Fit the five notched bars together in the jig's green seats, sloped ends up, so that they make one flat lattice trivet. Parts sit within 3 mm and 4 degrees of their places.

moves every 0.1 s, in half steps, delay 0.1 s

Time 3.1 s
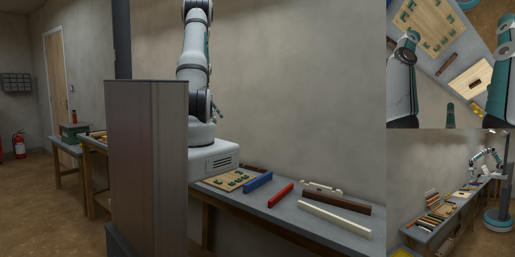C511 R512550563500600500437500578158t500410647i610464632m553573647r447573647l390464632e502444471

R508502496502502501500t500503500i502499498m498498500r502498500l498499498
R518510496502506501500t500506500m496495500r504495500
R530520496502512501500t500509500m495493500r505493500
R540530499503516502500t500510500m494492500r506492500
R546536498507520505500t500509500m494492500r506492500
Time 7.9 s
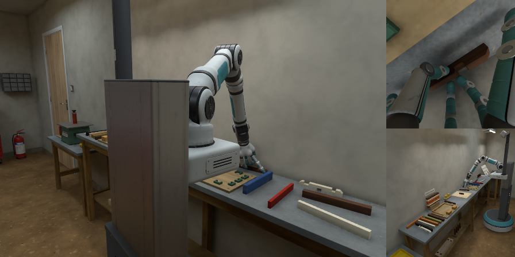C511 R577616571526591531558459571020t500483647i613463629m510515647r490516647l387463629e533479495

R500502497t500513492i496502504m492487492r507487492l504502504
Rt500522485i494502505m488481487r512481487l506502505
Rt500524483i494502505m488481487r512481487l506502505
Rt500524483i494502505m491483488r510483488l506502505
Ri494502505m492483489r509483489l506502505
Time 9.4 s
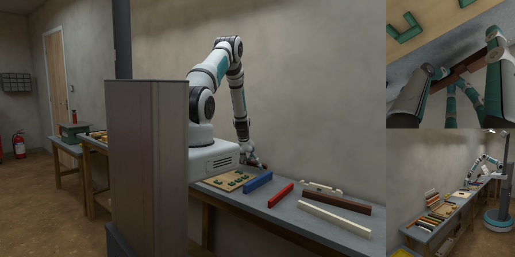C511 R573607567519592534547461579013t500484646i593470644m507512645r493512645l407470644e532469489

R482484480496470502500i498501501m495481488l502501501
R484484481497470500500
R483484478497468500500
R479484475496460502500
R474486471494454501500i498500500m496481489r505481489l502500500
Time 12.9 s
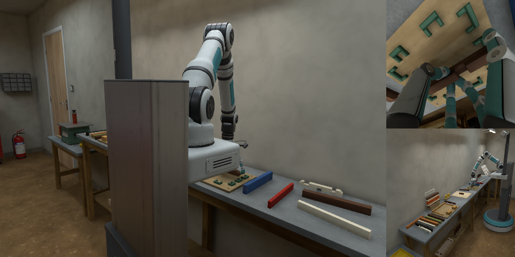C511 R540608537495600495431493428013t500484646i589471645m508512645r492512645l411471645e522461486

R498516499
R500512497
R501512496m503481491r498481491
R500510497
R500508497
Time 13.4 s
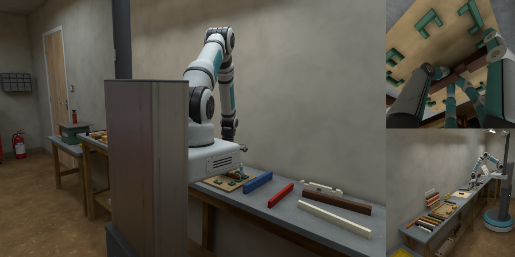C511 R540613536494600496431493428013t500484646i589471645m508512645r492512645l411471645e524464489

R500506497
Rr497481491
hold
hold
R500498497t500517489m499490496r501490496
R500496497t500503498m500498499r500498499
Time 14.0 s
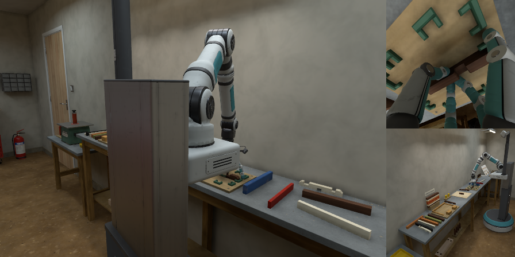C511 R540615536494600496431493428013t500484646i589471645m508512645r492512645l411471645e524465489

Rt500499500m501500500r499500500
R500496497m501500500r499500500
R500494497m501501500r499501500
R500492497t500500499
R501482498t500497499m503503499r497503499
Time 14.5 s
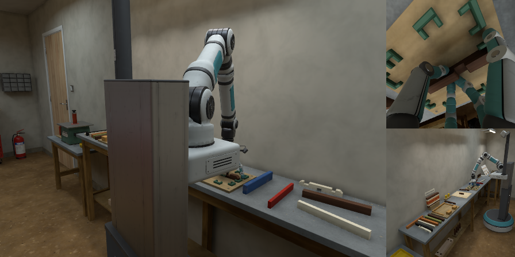C511 R540614536494600496431493428018t500481646i589471645m508514646r491514646l411471645e524464489

R504468498t500492500i511497494m507508500r493508500l489497494
R515450493499512502500t500488501i516495491m509510501r492510501l487496492
R531440488498526503500t500488500i516495490m509511501r491511501l487496492
R562442475497544505500t500489500i514496490m508510501r492510501l489496492
R588454462494562508500t500492500i509497492m506508500r494508500l490497492
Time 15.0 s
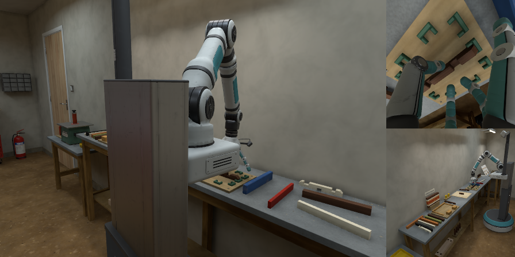C511 R548601534491600496418490443049t500466646i606466635m519526646r481526646l396466637e526457481

R599470458495570511500i506498495l493498494
R596482455496572509500i503499497m502503500r498503500l495498495
R589490458497574510500i502499498l497499497
R582494460499574512500
R579496461500574510500
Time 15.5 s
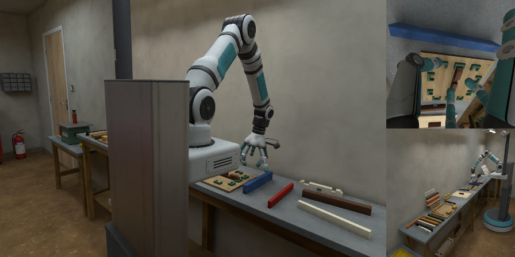C511 R573597523479598503403479510060t500462646i612463629m522531646r478531646l388464630e541458471

R578496460501574508500
R577498461504574508500
R576500463506574509500
R574500462507574507500
R573498463508574506500
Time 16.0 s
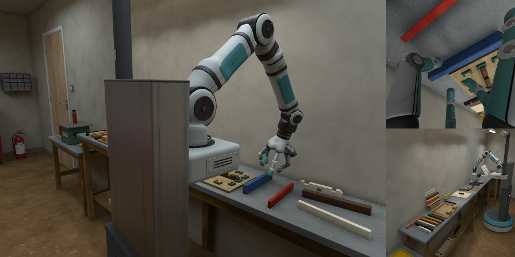C511 R593596514479596521431470566060t500462646i612463629m522531646r478531646l388463629e550460463

R571498462508574506500
R574498462509574504500
R577500461510574503500
R578502462512574501500
R584504462511574498500
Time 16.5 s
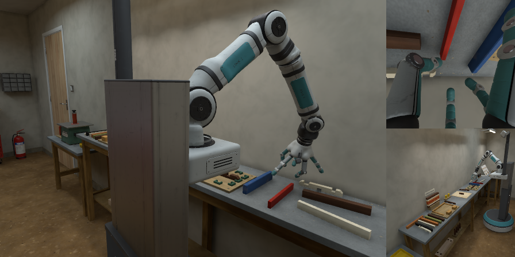C511 R617597504499592540499460592060t500462646i612463629m522531646r478531646l388463629e558461452

R588508462510572497500
R592514465511570495500
R594520469509566494500
R581528479506552495500
R562532492505536496500
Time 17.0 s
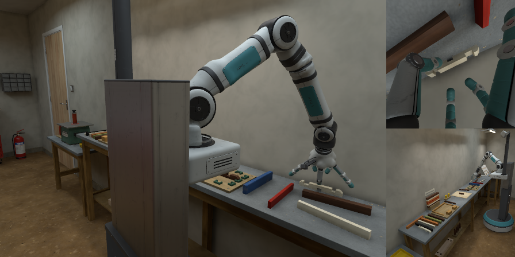C511 R643602495528587540551452571060t500462646i612463629m522531646r478531646l388463629e565467449

R539528501502520497500
R518520506
R507510505
hold
hold
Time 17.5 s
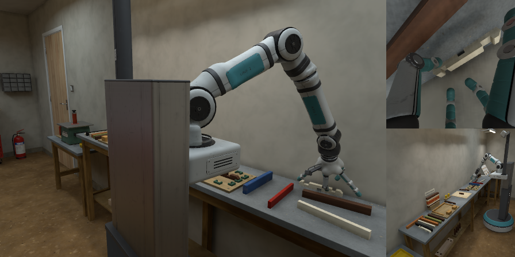C511 R649607496533587538557450566060t500462646i612463629m522531646r478531646l388463629e568473450

hold
hold
hold
R497498500
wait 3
R500504503t500503500m499498500r501498500
R503510507t500507500m497495500r504495500
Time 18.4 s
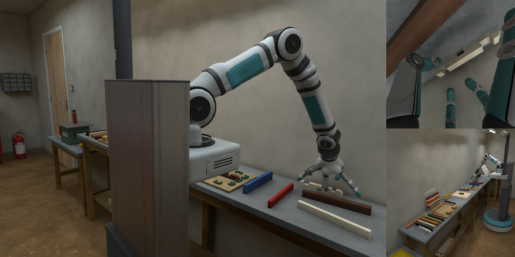C511 R649607496533587538557450566060t500462646i612463629m522531646r478531646l388463629e569473450

R506520509t500510500m495492500r505492500
R508528513500502500500t500511500m493491500r507491500
R508528513t500511500m493491500r507491500
R507526510t500511500m493491500r507491500
R507518507t500511500m493491500r507490500
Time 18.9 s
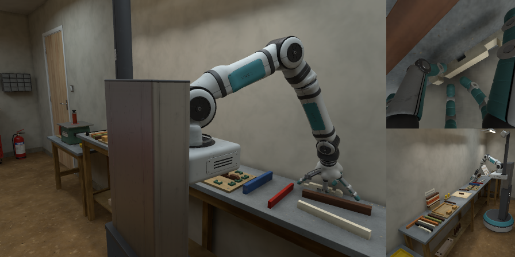C511 R651615500533587537557450565030t500479647i612463629m514519647r486519647l388463629e572480453

R502510504t500505500m494492500r504493500
Rt500505500m501500500r500500499
Rt500506497i498501502m498496497r503496497l501500501
R498504499t500506496i497501503l503501503
Rt500507496m497493497r503494498l505502504
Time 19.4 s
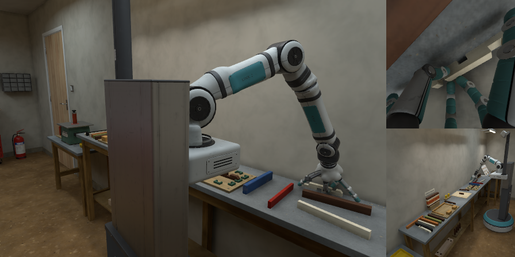C511 R652616500533587537557450565018t500485646i611464630m510515646r490515646l389464630e572482454

Rt500505498i496501503m497495498r503494498l505502504
Ri496501503
Rt500506497i496501503m497494497r503494497l502501502
Rt500507497i497501503m496493497r504493497l502501502
R497502498t500508496r504492496l503501502
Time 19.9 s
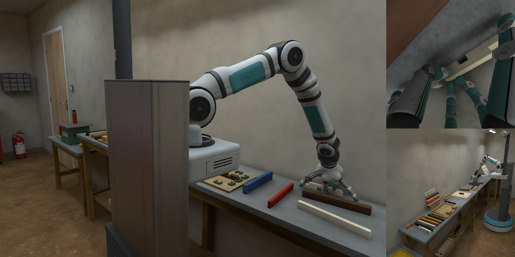C511 R652616500533587538557450565017t500486646i606465635m510515646r491515647l394466635e572482454

R490494493i497501503m496492496l503501503
R483480486t500509495i497501502m495491495r505491495l504501503
R470454481499506502500t500509495r506490494l504501503
R455434477498514503500t500510494i498501501m494491494l502500501
R440440487497518505500i495502504m494490494l504501502
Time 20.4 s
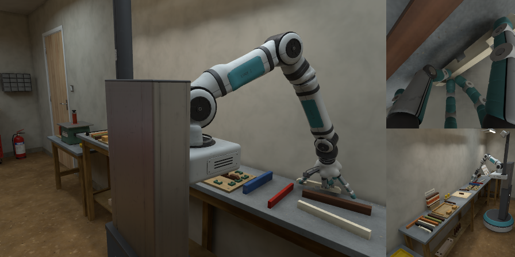C511 R648609497534587536560451563010t500489645i602466637m509514647r494509643l399467639e569476452

R434458497497522505500t500509494i494503504m493489493r503496497l505501503
R433468501497524505500t500509495i494502504l506502504
R446478503497518505500t500509495m493487492l506502503
R463488503498512503500t500510495i496501502r502496498
R473496503498510503500t500509494l503501502
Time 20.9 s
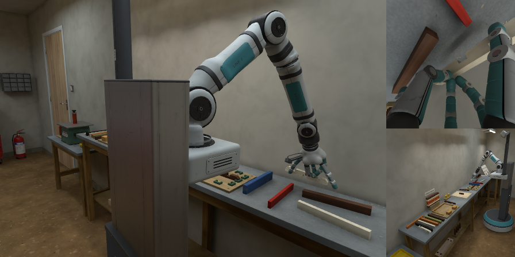C511 R632599497536589527572455553006t500492643i596468642m509515647r496506641l406469643e557460454

R475496504498510503500t500508495i496502502m493487492r501497499l503501502
R475494504498510503500t500507495i496502502m494488492r501498499l503501502
R473494503498510503500t500505496i496502502m495489493l502501501
R474494501498512503500t500505497r500499500
R476494503499512502500m495495497
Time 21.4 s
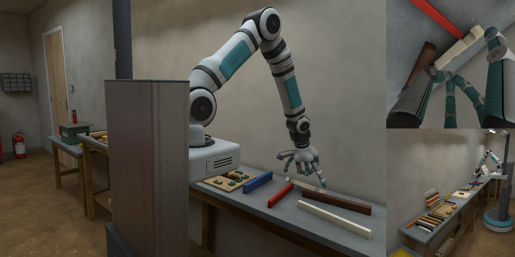C511 R625598499536591522578458546000t500493642i591471644m507509644r496505641l410471645e553458456

R475494504499510502500t500493504i523493484m501503503r496506505l477493484
R483496503499508502500t500495503i523493485m501504502r497506504l478493484
Rt500501500i514495490m498499499r500501501l486495490
R498498499t500497502i506498494m501502501r499503502l493498494
Rt500501500i501499499m499498500r501499500l498499499
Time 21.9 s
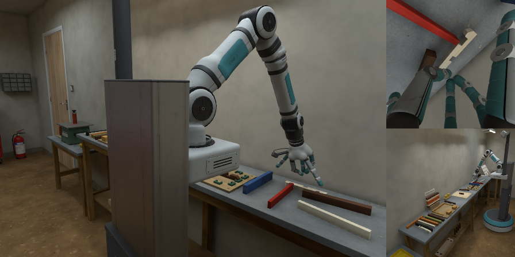C511 R621597500536592518582460541006t500491644i609465633m508510645r493509645l390464632e550456457

Rt500504498i501500499m497496498r503497498l503501503
R499502494499498502500t500494501i503499497m502503501r497505501l499500499
R499506492495494507500t500488502i503499497m505508501r494509501
R497510490494490513500t500485503m507511502r492512502
R495516489487480522500t500487501i502499498m507510501r492511501l497499497
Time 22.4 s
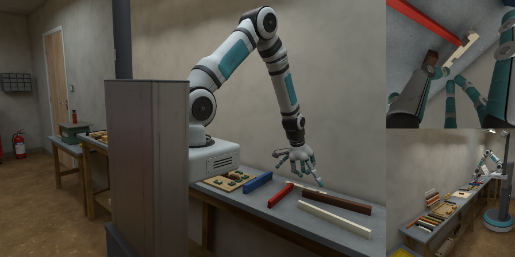C511 R621599498530594517582465546023t500480647i612464630m512516646r489516646l389464631e551457457

R495524487478470534500t500488500m507510500r493510501
R496524488477468533500t500490500m506508500r494508500
R496522488479474527500t500494500m504506500
R497516490484482518500
R498512496490488510500
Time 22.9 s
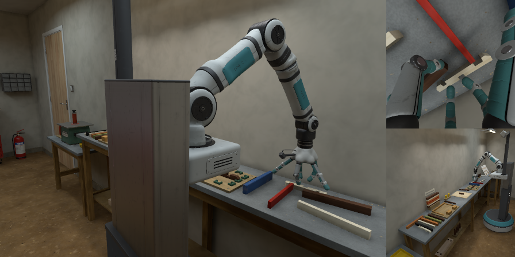C511 R619605496504600504573495568049t500467647i612463629m519526647r481526646l388464630e558465459

R500506497494494505500
R500502497
hold
R498498499
hold
R498506499
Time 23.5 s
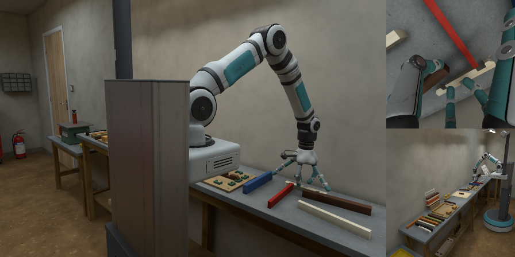C511 R619607495500600500570500571051t500467647i612463629m520527647r480527646l388464630e560468461

R498516499501500498500
R498528499
R498534499
R498530499
R498518499
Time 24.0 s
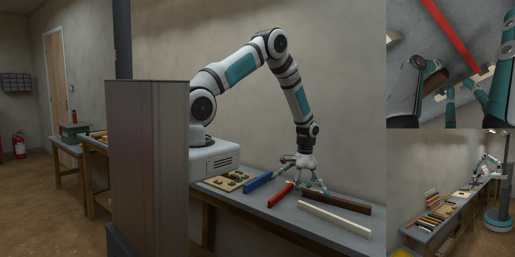C511 R619613495500600500570500571051t500467647i612463629m520527647r480527646l388464630e562473462

R498508499
R501500498
R503498500
R503498502
R505498506
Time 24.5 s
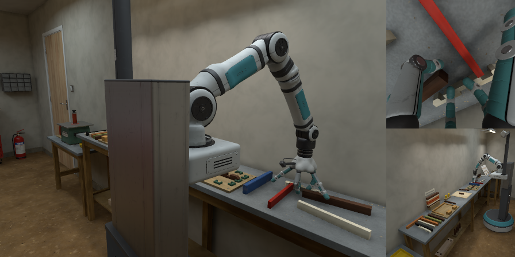C511 R619615496500600500571500571051t500467647i612463629m520527647r480527646l388464630e563474463

R510498510
R512498511
R510498510
R508498506
R503498502
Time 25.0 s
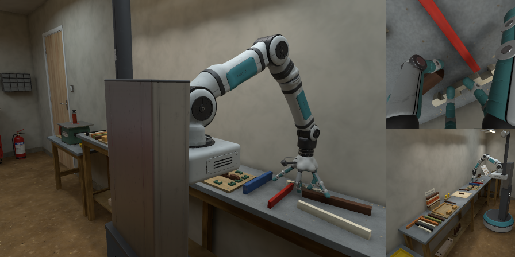C511 R622615499500600500571500571050t500467647i612463629m520527647r480527646l388464630e564476464

R500492500
R501486498
R500478497
R500470497
R498468499
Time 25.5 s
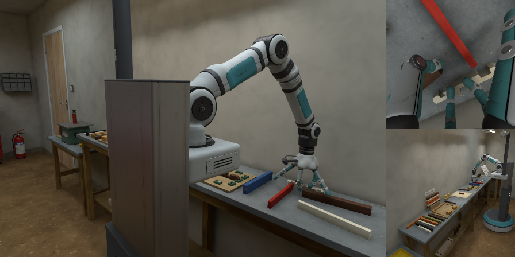C511 R622612499500600500571500571051t500467647i612463629m520527647r480527646l388464630e562473463

R498470499
R498478499
hold
hold
hold
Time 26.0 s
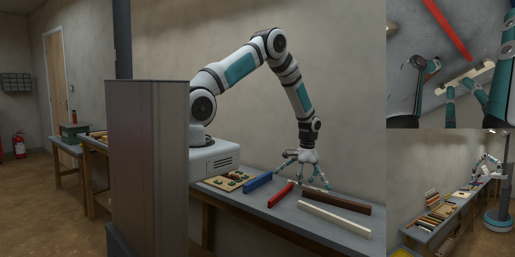C511 R622607499500600500571500571051t500467647i612463629m520527647r480527646l388464630e561471463

hold
R513494502t500499500m501501500r499501500
R530490506t500495500m503504500r497504500
R548492512
R556498515
R545502513
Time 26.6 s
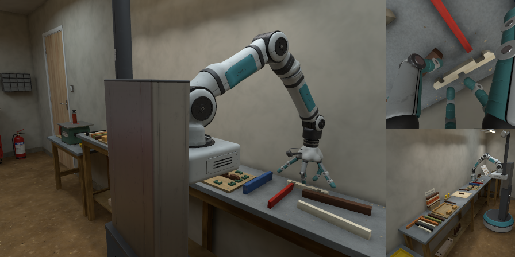C511 R630605502500600500571500571059t500462647i612463629m522530647r478530646l388464630e565476463

R527502507
R510500503
hold
hold
R496492495
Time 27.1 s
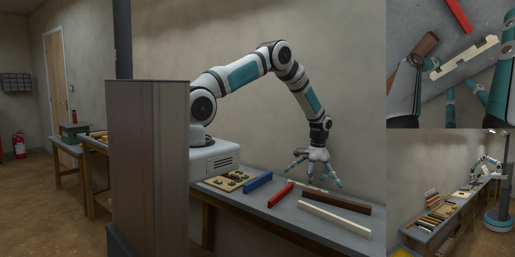C511 R636606503500600500571500571060t500462647i612463629m522531647r478531646l388464630e566480464

R491486491
R481478482
R475470473
R470458466
R472454467
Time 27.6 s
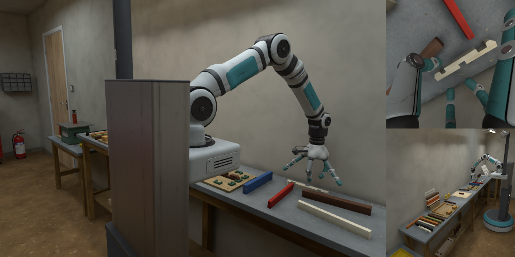C511 R631601499501600500570499571060t500462647i612463629m522531647r478531646l388464630e562470460

R484468481
R496484495
hold
hold
R498498499
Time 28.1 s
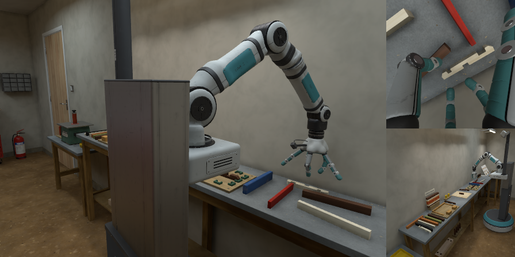C511 R629595496500600500570500571060t500462647i612463629m522531647r478531646l388464630e560466458

hold
hold
B499506500
B498516500
B496528500
R494496505500500500500 B495538500
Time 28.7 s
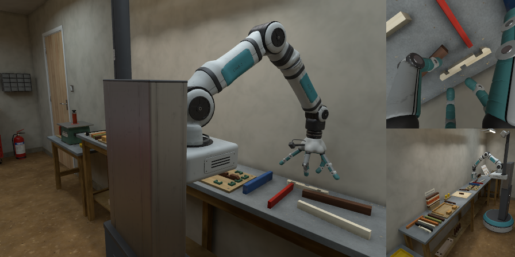C511 R624595500500600500571500571060t500462647i612463629m522531647r478531646l388464630e555466463

B494547500
R497498500 B494552500
B493555500
B493556500
B493554500
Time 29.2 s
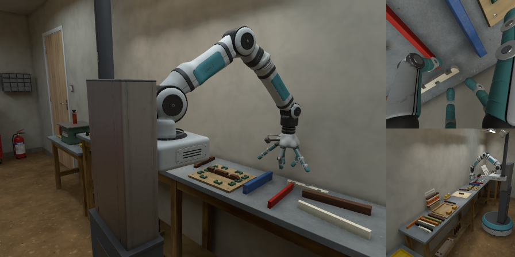C511 R603595521500600500571500571060t500462647i612463629m522531647r478531646l388464630e534467483

B493550501
B494544501
B495536500
B497526500
B498514500
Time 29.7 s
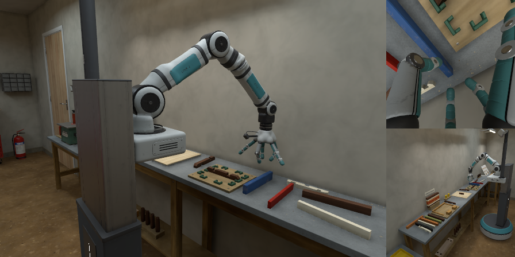C511 R586595537500600500570500571060t500462647i612463629m522531647r478531646l388464630e518467499

hold
hold
hold
hold
hold
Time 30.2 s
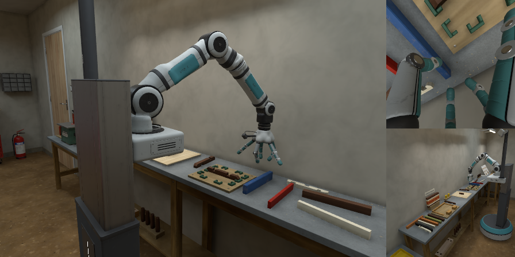C511 R586595537500600500570500571060t500462647i612463629m522531647r478531646l388464630e517467499

hold
hold
hold
R510500485
R525502469
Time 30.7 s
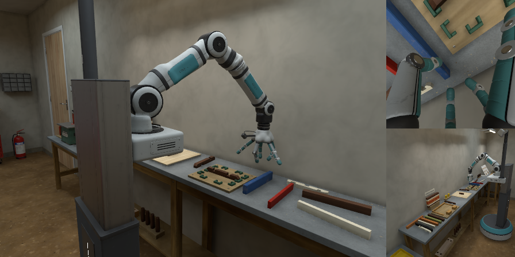C511 R586595536500600500570500571060t500462647i612463629m522531647r478531646l388464630e517467499

R539506442
R554508418
R573512415500502500500
R592514426
R602518450
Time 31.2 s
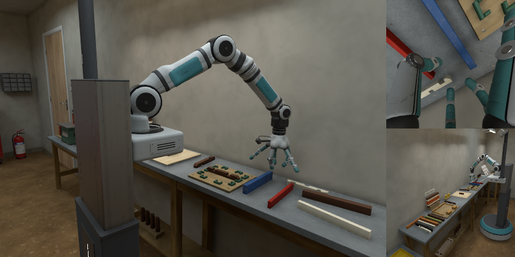C511 R604598517499600501571500570060t500462647i612463629m522531647r478531646l388464630e527475490

R602522470
R588524484
R567522489
R541520495
R520518497
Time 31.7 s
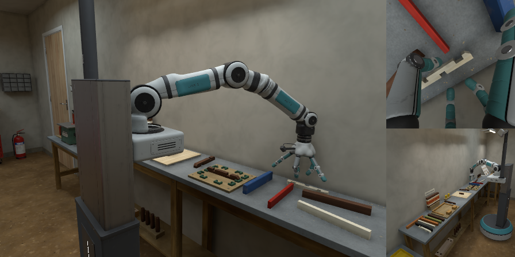C511 R625604512499600500571500570060t500462647i612463629m522531647r478531646l388464630e536495488

R506510499
hold
hold
hold
R497504500t500504500m498497500r502498500l499499499
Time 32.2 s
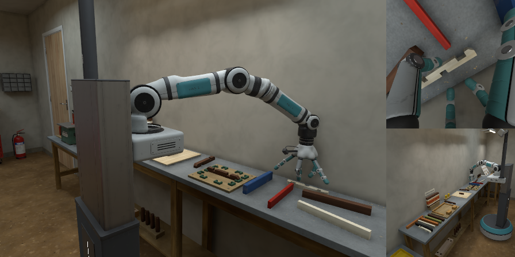C511 R627606512500600500571500570060t500462647i612463629m522531647r478531646l388464630e538500488

R497514500500502500500t500508500m496494500r504495500
R496524499t500510500m494492500r506492500
R496532499t500511500m493491500r507491500
R496534499t500511500m493490500r507490500
R497530500t500511500m493490500r507490500
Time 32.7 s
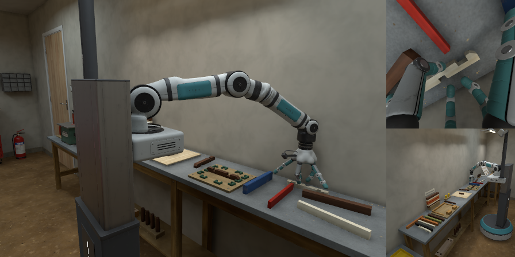C511 R626613512499600500572500570038t500474647i612463629m516522647r484522647l387463629e538503488

R498518499500500497500t500506500r507491500
R497512498t500501500r503496500
Rt500507496i499500501m497495497r502496497
R497502500t500517490i495502504m493489492r505490492l503501503
Rt500524485i494502505m490484488r509484488l506502506
